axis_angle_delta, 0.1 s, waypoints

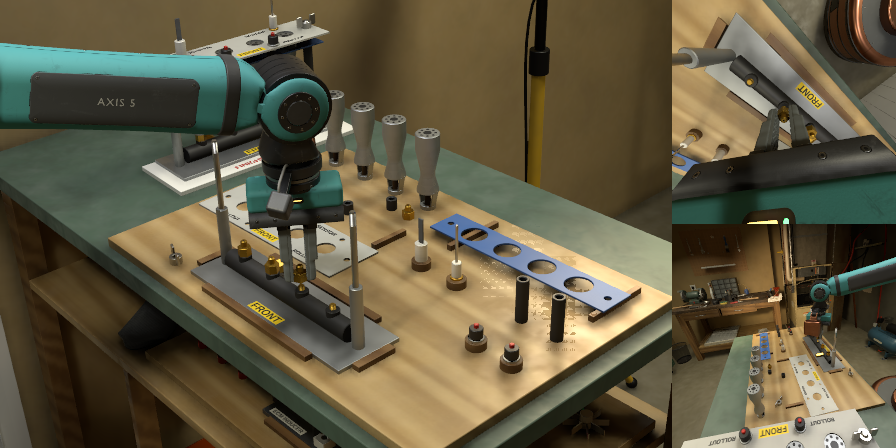R 643 -74 934, 0 0 -100, -93 36 0, 16. Camera 218 -1101 1608, 37 79 -48, 89 -44 -5

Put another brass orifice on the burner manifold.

position: 0.1 0.2 -1.0; rotation: 0.52 -0.54 -0.67 0.2; gripper: 1.0
